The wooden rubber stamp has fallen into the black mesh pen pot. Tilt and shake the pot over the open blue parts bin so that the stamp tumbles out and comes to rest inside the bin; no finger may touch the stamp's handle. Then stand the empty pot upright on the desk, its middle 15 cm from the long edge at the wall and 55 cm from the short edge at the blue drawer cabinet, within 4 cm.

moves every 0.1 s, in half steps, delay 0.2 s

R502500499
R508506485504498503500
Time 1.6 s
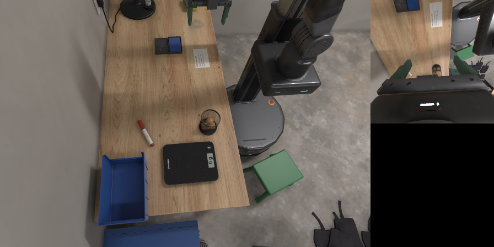C565 R522641414500600500600500509110e610552415

R518516464509494505500
R531526440514492506500
R538534423518490509500
R542540413520486513500
R542542413520486513500
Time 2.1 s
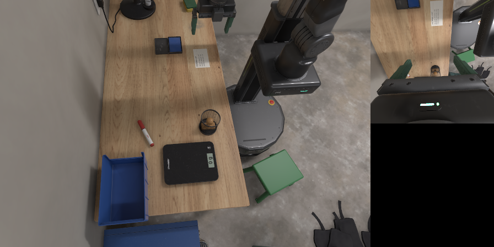C565 R527645404497600508599502514110e612551413

R542542413521486512500
R540542414521486512500
R540542414521486512500
R539542416521486512500
R537544417521486512500
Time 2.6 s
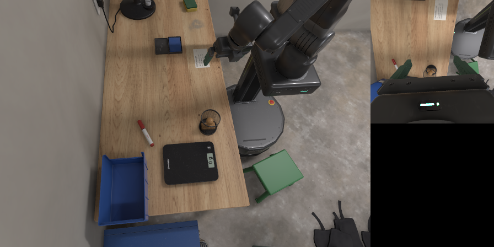C565 R537657381483595527596509528110e615552405

R537546417521486512500
R536546418522486514500
R533548422524484513500
R530548425524484513500
R527550427525484515500
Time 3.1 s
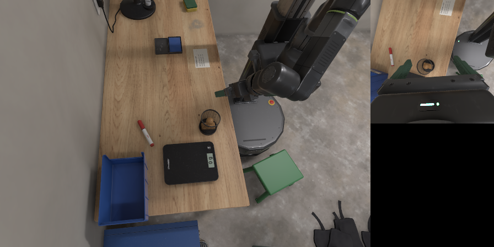C565 R547669358467584543589513543110e611557385

R523552433527482514500
R518554440527482514500
R513554449528482515500
R507554459528482515500
R498556470529482515500
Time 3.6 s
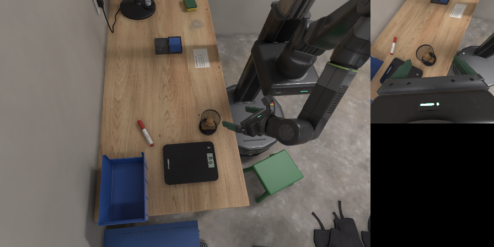C565 R552683340449566556580511560110e610571358

R491556482530482516500
R486552494526482516500
R484544503521484512500
R485534510518488509500
R489522510512492505500
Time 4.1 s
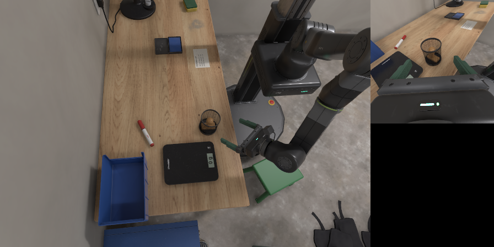C565 R550698334432542560568503574110e610591336

R495510507506496504500
R497502504
hold
hold
hold
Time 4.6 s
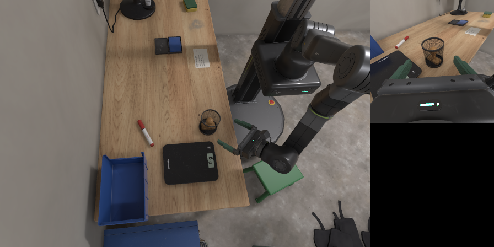C565 R548702335428534560564500577110e608599331

hold
hold
R502496504
hold
R502498504
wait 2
R479516521
R457532539
R442538550
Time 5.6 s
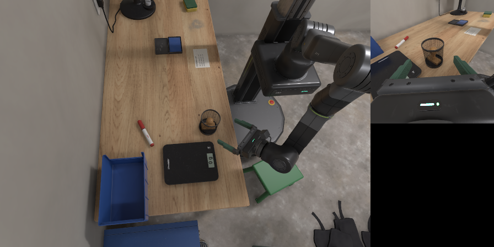C565 R548702335428534560564500577110e608599331

R442534550
R449528547
R460518537
R474512524
R485506514
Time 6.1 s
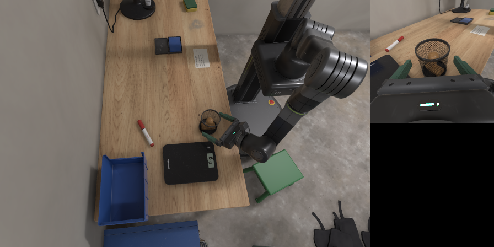C565 R533712348428534560564500577110e593605333

R493502508
hold
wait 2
R503498501498500501491
hold
hold
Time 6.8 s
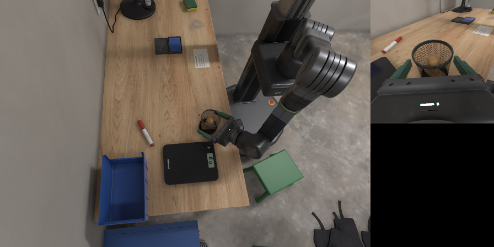C565 R530713350428534560564500577110e588606334

hold
R501498502500500500491
hold
R501498502500500500491
hold
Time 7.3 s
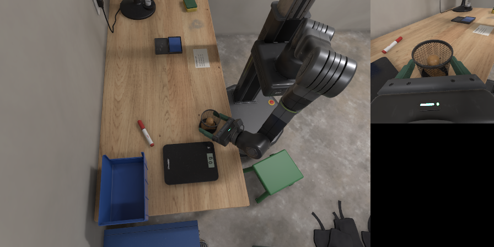C565 R530713350428534560564500577092e588606334

R501498502500500500491
hold
R503498501500500500491
hold
R501488502
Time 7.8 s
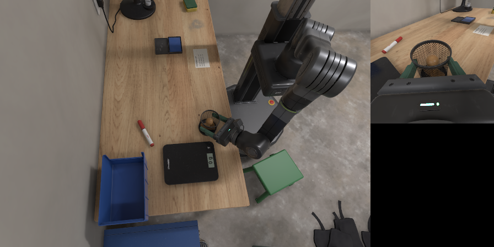C565 R530713350428534560564500577077e588606334

R501472502
R498452501498500501500
R496432495
R489418487500496500500
R481408478500490500500
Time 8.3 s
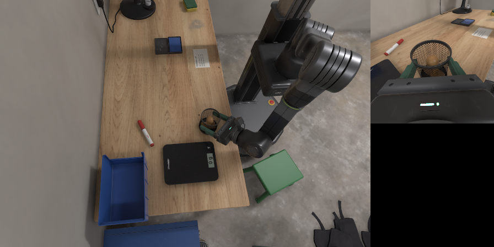C565 R530708350428535560564500577077e589601337

R469406468501484502500
R461412461499476503500
R457422452495474504500
R452430448488474508500
R447440441481476511500
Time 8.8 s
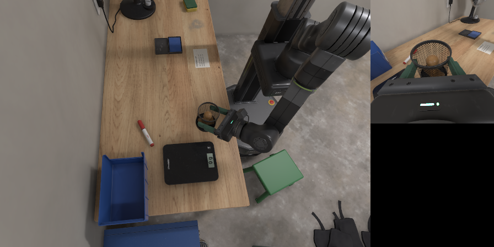C565 R523685343421535551554501584077e593585349

R444448440478480513500
R443456439475482512500
R442462435472482511500
R440470431472480511500
R438476432473480509500
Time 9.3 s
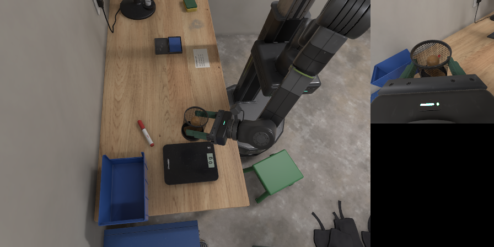C565 R508670327410533528536519591077e591579357

R437482431472482507500
R436488429471482505500
R435494427473480504500
R436498429473480504500
R436506429472482502500
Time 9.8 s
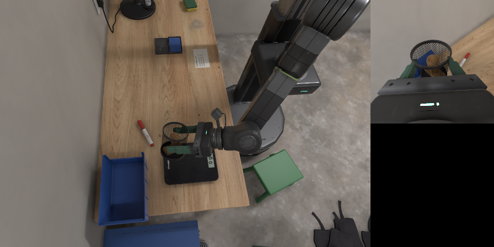C565 R491664308405530505519544588077e583582358

R436512429471482501500
R436516429472482498500
R437520431471482496500
R442524435476484496500
R450528444483490497500
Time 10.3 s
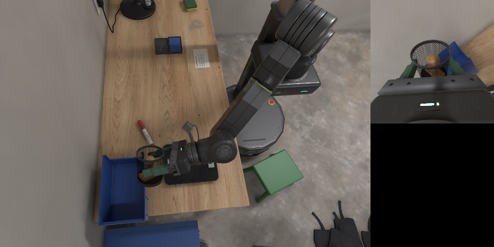C565 R473666288405527482504565576077e572593355

R461524457490494498500
R474518470
R489510486
R498504496498500501500
hold
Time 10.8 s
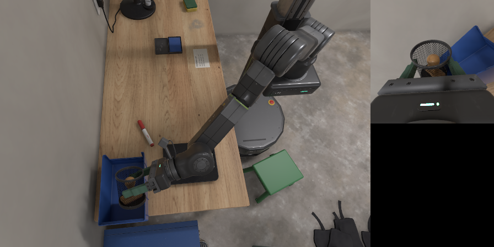C565 R460672275408526471500574567077e563608351

hold
hold
R500496500488502497500
R498496496472506493500
R494498492461508488500
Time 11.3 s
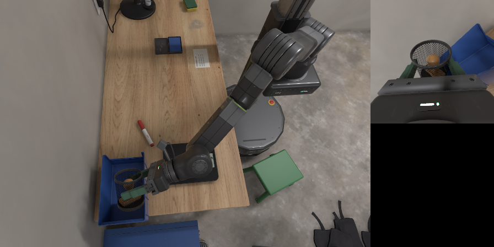C565 R459673274408526471500575566077e563609351

R489500487454508487500
R483502484451506486500
R482506482448506485500
R482506482448506485500
R485508483450506484500
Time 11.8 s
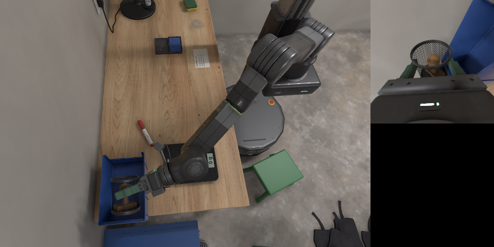C565 R456674270409524467513594532077e561613350

R486508485449506483500
R489510487449506483500
R495510494451506482500
R499510498451506482500
R501506502450504480500
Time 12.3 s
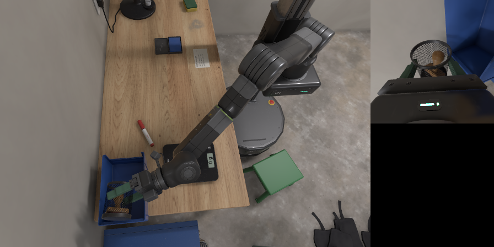C565 R452677265410521462529594485077e557621349

R503508501450504480500
R501506502450504480500
R503506501452504479500
R501502502460504482500
R502494499469502486500
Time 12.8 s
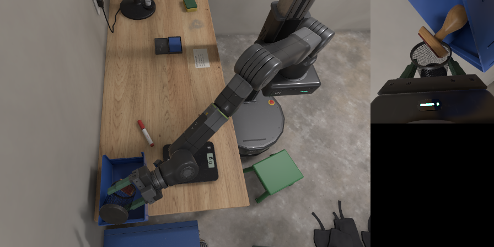C565 R452680265412519457543571444077e555623351

R498470487481502494500
R497454479
R503488496
R507526519500500500500
R502506508
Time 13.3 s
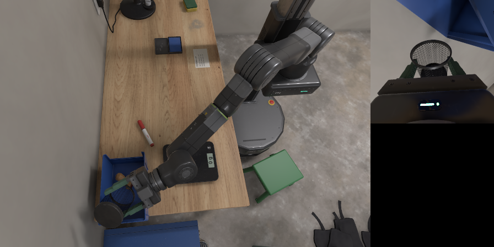C565 R451675262413517455547555431077e555623351

R497468486
R503488496
R508530521
R504532522
R503510510
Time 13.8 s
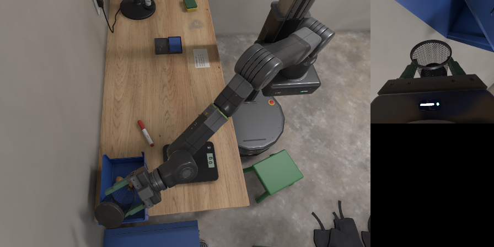C565 R451678263413518455547555431077e555623351

R504498503
hold
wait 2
R501482520506500504500
R497468539515502508500
R496466564529504513500
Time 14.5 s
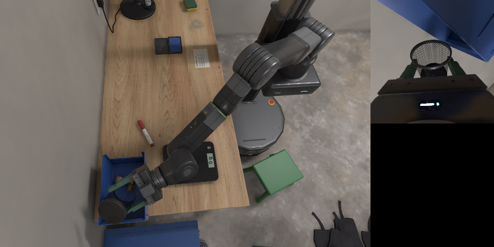C565 R452681265413518455547555431077e554623352

R495476580541506516500
R493480595548506517500
R490484607555508517500
R490490612557508517500
R493494613556506515500
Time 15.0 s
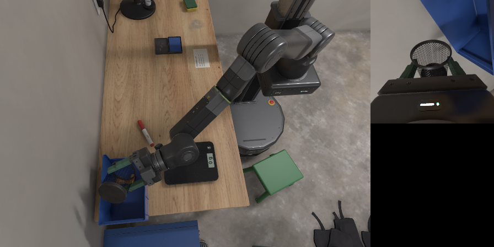C565 R450674282409520463537578450077e554610359

R491496614554506511500
R489496614552506510500
R491500614551504509500
R492504615552504506500
R492506615551504504500
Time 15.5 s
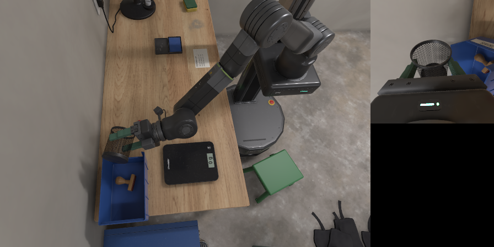C565 R448673312405523479525597494077e554599371

R493508613552504501500
R492512611552504501500
R492514611554504500500
R494520610555502498500
R493522608557502494500
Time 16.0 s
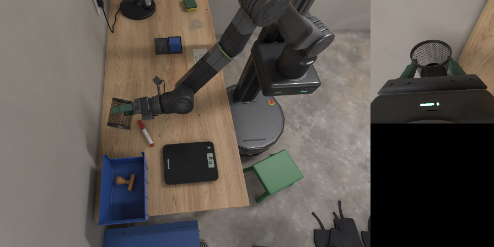C565 R445676342404527494522589540077e552593383

R494528605559502493500
R494532601562502490500
R496540596565500486500
R495548589566500485500
R495560580563498483500
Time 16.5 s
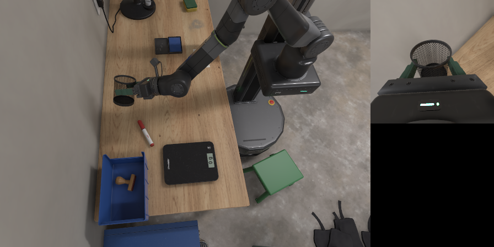C565 R443683371406531512527553580077e548594393

R497572571554498483500
R500576549535500490500
R501574529518500496500
R502564513508500498500
R503550505
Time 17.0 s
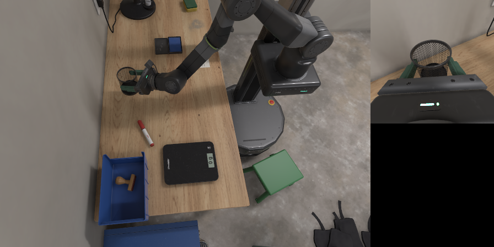C565 R442700391410534527530504595077e540604398

R503532501
R503518501
R502506499
hold
R502498499
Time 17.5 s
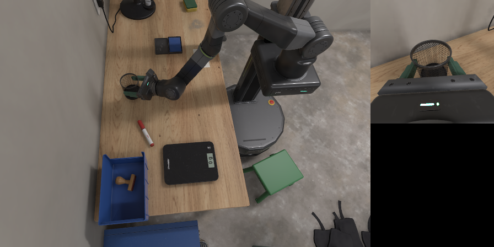C565 R442713393410534528530500595077e535614398

hold
hold
hold
R502498499
hold
hold
R502498499500500500533
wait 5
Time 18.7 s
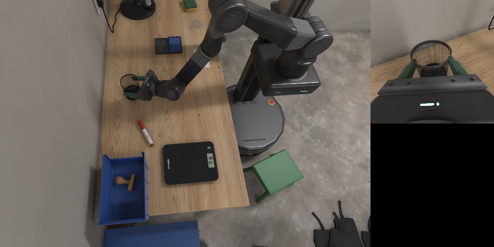C565 R442713393410534528530500595094e535614398

R513494496
R535482490
R556468482
R572454478
R578446477
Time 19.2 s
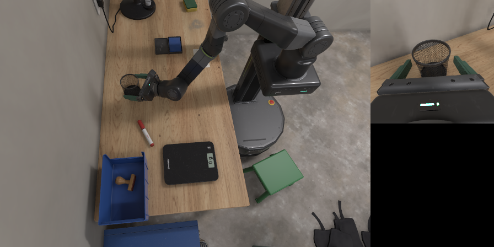C565 R445712392410535528530500595110e536611397

R575436477
R565428479
R555422484
R541430489
R525448492
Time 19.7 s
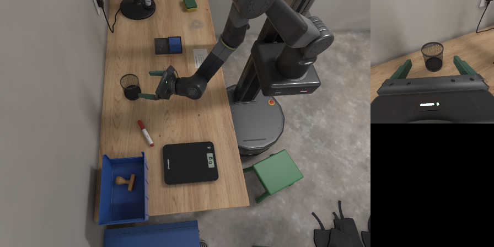C565 R464697386410534528530500595110e548594392

R512470497
R504486500
hold
hold
R502498499
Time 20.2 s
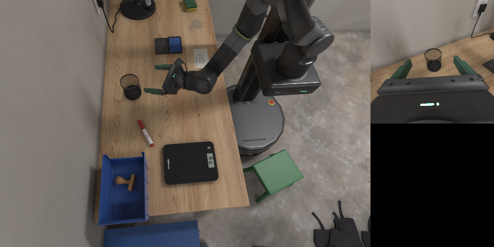C565 R470685384410535528530500595110e557584392

hold
hold
hold
hold
hold
hold
